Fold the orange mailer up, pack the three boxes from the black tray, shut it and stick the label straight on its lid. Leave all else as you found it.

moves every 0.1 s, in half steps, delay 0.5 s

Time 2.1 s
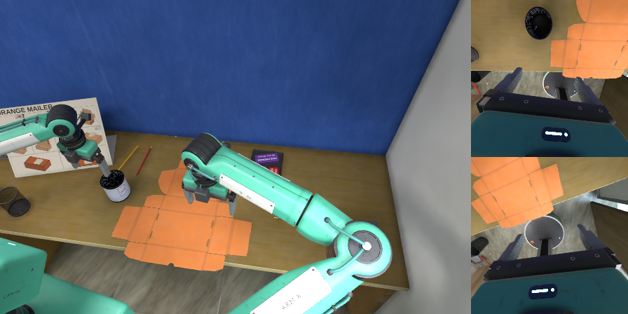C549 R476687368500600499595500468110e550643313 L375701415501600500595499468110e287660386

R500456498e500458502 L500456498e504456503
R500452498e500456502 L500452498e504454503
R500452498e500456502 L500452498e504454503
R501460496e500460502 L501458496e502458502
R501470496e500464502 L498468498e502464500
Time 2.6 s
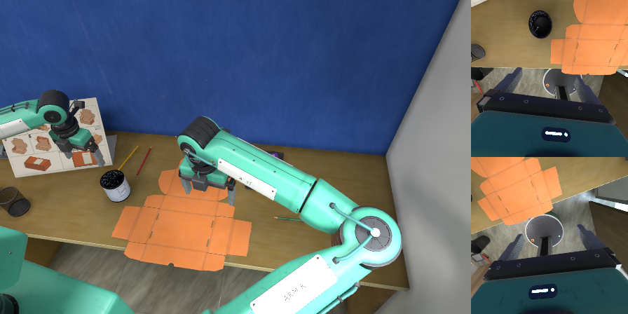C549 R476674368500600499595500468110e550631313 L375688415501600500595499468110e287647386

R498478498e500474502 L498478498e502476502
L500488498e504488503
R500494498
hold
hold
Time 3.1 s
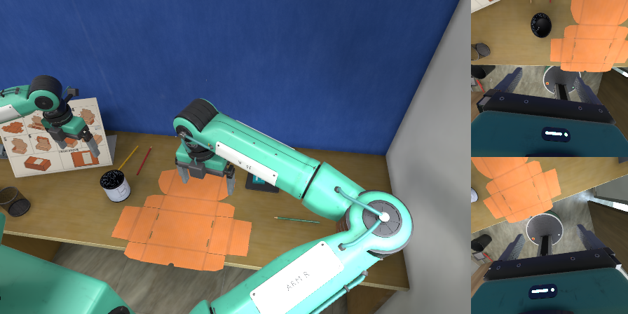C549 R476663368500600499595500468110e551619313 L375677415501600500595499468110e287636386

hold
hold
R496500497500502502500
R491502496499506506500
R484504497496510509500
